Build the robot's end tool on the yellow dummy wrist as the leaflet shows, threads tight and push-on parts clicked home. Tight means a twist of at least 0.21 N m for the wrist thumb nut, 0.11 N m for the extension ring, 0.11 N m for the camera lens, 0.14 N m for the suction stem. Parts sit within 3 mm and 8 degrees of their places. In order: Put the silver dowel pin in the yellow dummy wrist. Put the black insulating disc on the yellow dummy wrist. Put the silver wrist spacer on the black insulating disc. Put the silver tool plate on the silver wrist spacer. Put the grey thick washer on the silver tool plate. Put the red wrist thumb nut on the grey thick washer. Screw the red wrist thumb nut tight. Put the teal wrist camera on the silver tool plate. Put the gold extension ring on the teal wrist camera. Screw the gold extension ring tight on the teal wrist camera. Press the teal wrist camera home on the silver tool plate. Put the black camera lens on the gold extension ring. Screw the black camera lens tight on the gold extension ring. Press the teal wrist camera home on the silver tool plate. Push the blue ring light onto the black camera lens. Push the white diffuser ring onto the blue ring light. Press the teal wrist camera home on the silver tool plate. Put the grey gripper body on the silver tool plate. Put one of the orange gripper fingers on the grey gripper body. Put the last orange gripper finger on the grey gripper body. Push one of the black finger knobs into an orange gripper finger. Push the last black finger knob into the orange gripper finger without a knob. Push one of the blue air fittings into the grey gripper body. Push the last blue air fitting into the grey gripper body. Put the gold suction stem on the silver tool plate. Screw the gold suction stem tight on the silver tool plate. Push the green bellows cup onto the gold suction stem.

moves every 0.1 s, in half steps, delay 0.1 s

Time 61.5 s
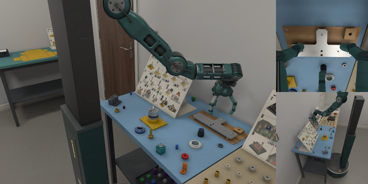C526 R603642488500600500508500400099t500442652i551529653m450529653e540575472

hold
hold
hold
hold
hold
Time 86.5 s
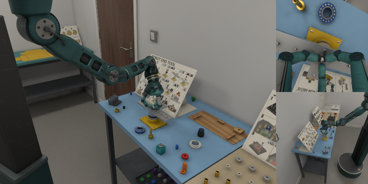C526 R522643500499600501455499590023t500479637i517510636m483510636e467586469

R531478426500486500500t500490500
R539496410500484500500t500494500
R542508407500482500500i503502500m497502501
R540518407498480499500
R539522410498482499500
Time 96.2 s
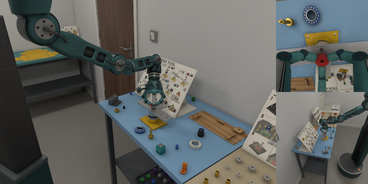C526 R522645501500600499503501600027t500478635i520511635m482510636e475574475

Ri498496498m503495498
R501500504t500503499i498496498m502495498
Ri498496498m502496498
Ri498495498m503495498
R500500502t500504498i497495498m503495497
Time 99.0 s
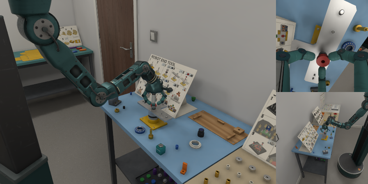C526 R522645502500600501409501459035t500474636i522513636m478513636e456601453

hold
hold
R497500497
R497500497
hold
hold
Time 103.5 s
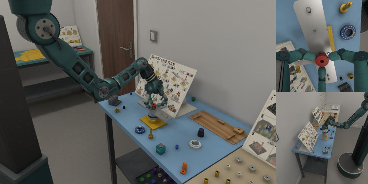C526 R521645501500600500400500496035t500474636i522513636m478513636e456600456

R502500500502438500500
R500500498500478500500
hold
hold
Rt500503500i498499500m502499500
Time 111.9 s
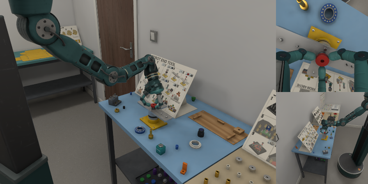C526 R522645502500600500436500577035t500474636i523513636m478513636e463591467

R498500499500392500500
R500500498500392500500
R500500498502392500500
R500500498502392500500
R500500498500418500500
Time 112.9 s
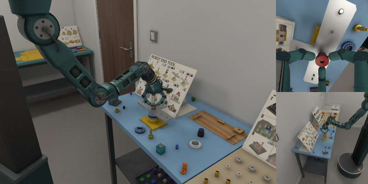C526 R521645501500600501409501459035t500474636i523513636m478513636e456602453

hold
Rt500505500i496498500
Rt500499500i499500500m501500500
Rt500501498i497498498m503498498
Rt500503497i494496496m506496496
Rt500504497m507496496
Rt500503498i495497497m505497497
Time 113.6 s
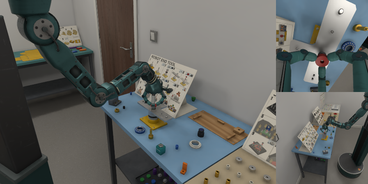C526 R521645501500600501409500459028t500478635i519511636m481511636e455602453

Rt500502499
hold
R500500500500524500500
R500500500498566500500
R500500500498596500500
R500500500500608500500
R500500500500610500500t500504498i495497497m505496497
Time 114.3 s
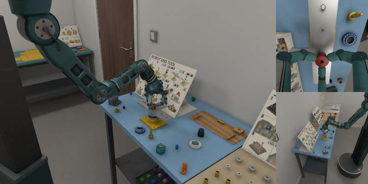C526 R521645501500600501402500521028t500478636i519511636m481511636e457598459

R500500502500608500500i494496496m506496496
R500500502500608500500m507496496
R500500502500608500500t500504498
R502500501498608500500
R502500501498608500500
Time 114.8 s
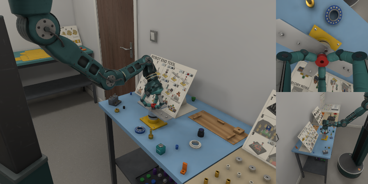C526 R521645501501600501457500590027t500478635i519511635m481511635e469583471

R502498500500582500500
R502498500500540500500
hold
hold
Rt500503499i495497498m504497498
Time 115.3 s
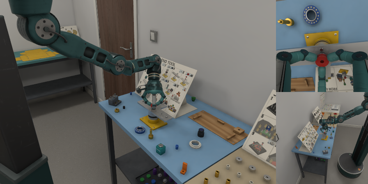C526 R521645501501600499503501600027t500478635i519511635m481511635e475575475

Rt500501499i498499499m502499499
Rt500499500i501500500m499500500
Rt500499500
Rt500498500i501501500m498501500
Rt500498500
Ri501501500
Ri501501499
R500500500500494500500
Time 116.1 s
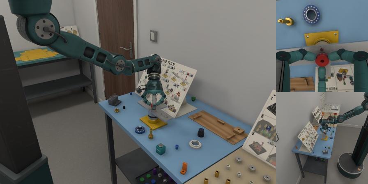C526 R522645501501600500503500600033t500475636i522513636m479512636e475574475

R498502500500456500500
R498502500500416502500m499500500
R498500499500396500500t500499500
R498498499500392500500i500500501m499501500
R498500499500392500500
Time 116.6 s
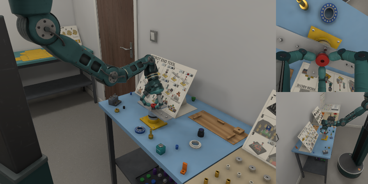C526 R521645501500600500436500577034t500474636i523513635m478513636e464589468

R500500498500392498500t500499501
R500502498500392498500m499500501
R500500498500392500500
R500500498502392500500
R500500498502400500500
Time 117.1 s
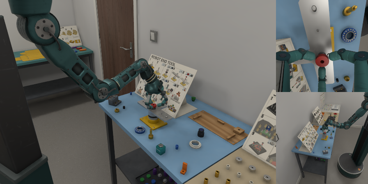C526 R521645501500600500401500486036t500473637i523513636m477513637e456600455

R500500500502438500500
R500500500500478500500
hold
hold
R500500500t500503500i498499500m503498500
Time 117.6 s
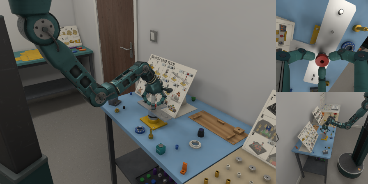C526 R521645501500600500409500459036t500473637i523513636m477513637e456602453

Rt500505500i496498500m505497500
Rt500505500i496498500
Rt500504500i496498500m502499500
Rt500500499i498499499m503498498
Rt500502498i496497497m506497496
Rt500502497i495497496m507496495
Rm506497496
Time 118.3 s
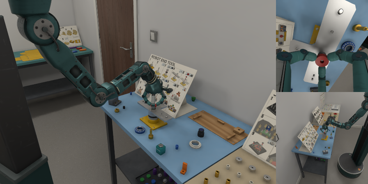C526 R521645501500600500409500460028t500477636i519511636m481511636e456602453

R500500500500506500500
R500500500500544500500m505497497
R500500500500586500500
R500500500500604500500t500503499
R500500500500608500500i495497498m506496497
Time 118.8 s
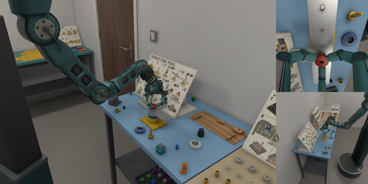C526 R521645501500600501402500521027t500477635i519511635m481511636e457599458

R502500500500608500500t500504498i494497497m507496496
R502500501498608500500
R502500501498608500500m507495496
R502500501500608500500
R502500501500608500500
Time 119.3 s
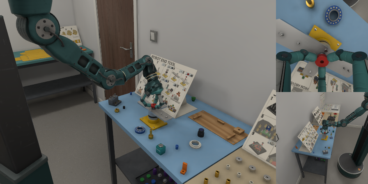C526 R521646501500600500466500594027t500478635i519511635m482511636e467585470

R502500500500600500500
R502498500500564500500
hold
hold
hold
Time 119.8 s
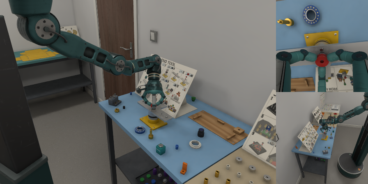C526 R521645501501600500504500600027t500478635i519511636m482511636e475575475

Rt500502499i497498498m503498498
Rt500499500i499500500m501500500
Ri501500500m499500500
Rt500498500i501501500m499501500
Rt500498500i502501500m498501500
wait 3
R498500500500476500500
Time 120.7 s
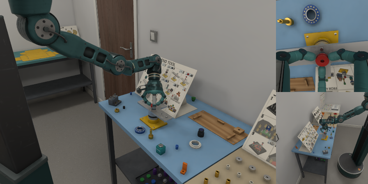C526 R522645501501600500503500600033t500475636i522513636m479512636e475575474

R498502500500434500500m499501500
R498502500500404500500
R498500500500394500500
R498500499500392500500
R498500499500392498500t500499501i501500500
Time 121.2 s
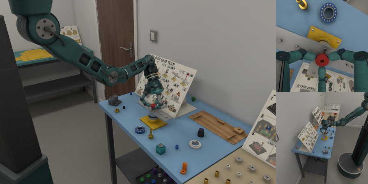C526 R521645502500600501429499570034t500474636i522513636m478513636e463591466

R500500498500392498500m499500500
R500500498500392500500
R500500498500392500500
R500500498500392500500
R501500498502416500500
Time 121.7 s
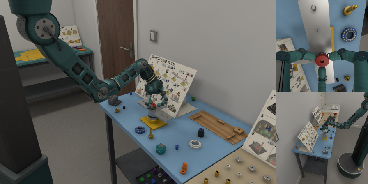C526 R521645501500600500401500486036t500474637i523513636m477513637e456601455

R501500498502460500500
R500500500502490500500
hold
hold
Rt500505500i496498500m504497500
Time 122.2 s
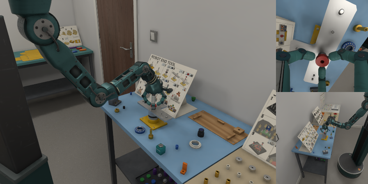C526 R521645501500600501409501459036t500474637i523513636m477513637e455602452

hold
Rt500505500i496498500m504497500
Rt500503500i499499500m501500500
Rt500500499i498499499m503498498
Rt500502497i495497496m506496496
hold
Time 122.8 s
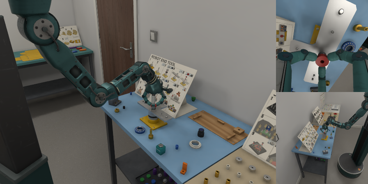C526 R521645501500600501409500460028t500478636i519511636m481511636e455602452

Ri495497497
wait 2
R500500500498524500500t500502499
R500500500498566500500
R500500500500596500500
R500500500500608500500t500503499
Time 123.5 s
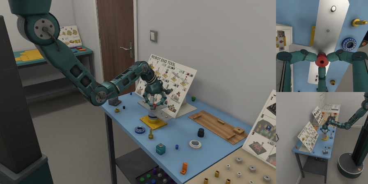C526 R521646501500600500400500490027t500478635i519511635m481511636e456600457

R500500500500608500500i495497497m506496496
R500500500498608500500t500504498i494496497m507496496
R500500502498608500500
R502500501500608500500
R502500501500608500500
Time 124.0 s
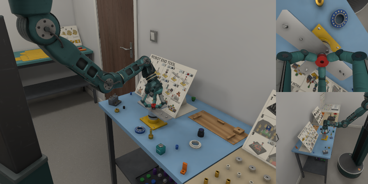C526 R521646501500600500440500580026t500478635i519511635m482511636e466587469

R502500501500608500500
R502500500498584500500
R502498500500540500500
hold
R500500500502500501500
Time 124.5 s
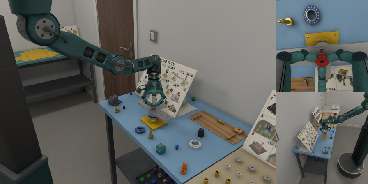C526 R521646501501600499504501600026t500478635i519511636m482511636e474575474

hold
Rt500502499i496497497m504497497
R502500500500500500500t500501500i498499499m502498499
Rt500501500i499500500m501500500
Rt500499500i501500500m499500500
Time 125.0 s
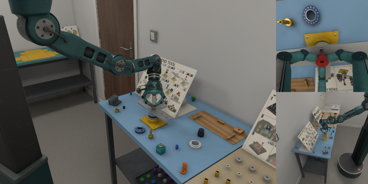C526 R521645501500600500504500600027t500478636i520511636m481511636e475574475

Rt500498500i501501500m499501500
Rt500497500i502501500m498501500
Rm498501500
hold
hold
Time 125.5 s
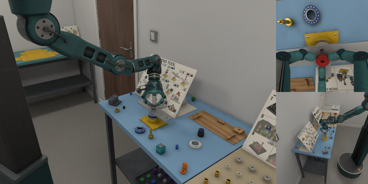C526 R522646501500600500504500600033t500475636i522513636m479512636e475574475

R499500502500476500500
R499500502500432500500
R498502500500402500500
R498500499500394500500t500499500m499500500
R498500499500392500500i501500500
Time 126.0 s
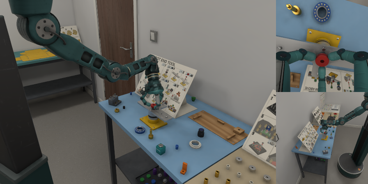C526 R522646502500600500453500588033t500475636i522513636m478512636e465588469

R498500499500392500500
R500500498500392500500
R500500498500392500500
R500500498502392500500
R498500499502392500500
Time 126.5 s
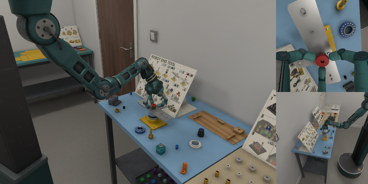C526 R521645501499600500400499506035t500474636i523513636m478513636e456600457

R500500498501418498500
R502500500501460498500
hold
hold
hold
